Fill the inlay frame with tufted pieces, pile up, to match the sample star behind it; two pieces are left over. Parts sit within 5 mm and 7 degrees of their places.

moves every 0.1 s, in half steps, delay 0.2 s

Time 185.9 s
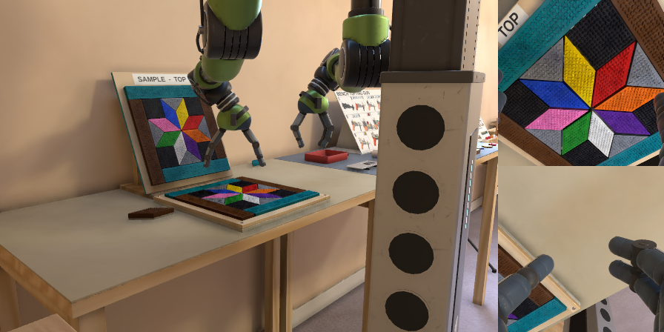C511 R544545565499600500597500526048t500467645i512532647m488532647e560491483 L489549536500600501600500501126t500575646i512426646m488425646e492478452

L517400530
L517428530
L516454528
L515476522
L510490515
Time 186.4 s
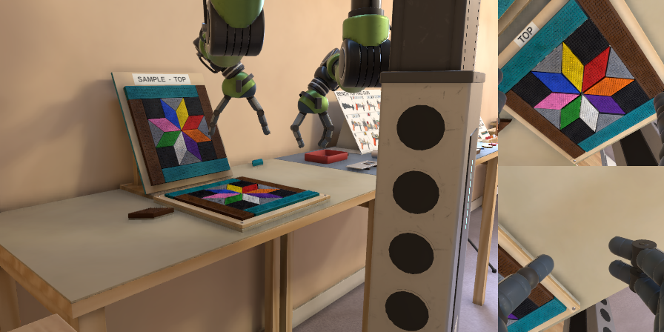C511 R544545565499600500597500526048t500467645i512532647m488532647e560491483 L492531542500600501600500502126t500575646i512426646m488425646e493476457

L507496508
hold
hold
L501498498
hold
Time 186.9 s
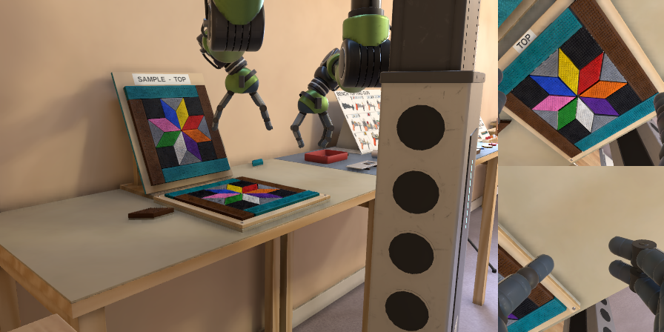C511 R544545565499600500597500526048t500467645i512532647m488532647e560491483 L493530544500600500600500502126t500575646i512426646m488425646e493474459

hold
hold
hold
hold
hold
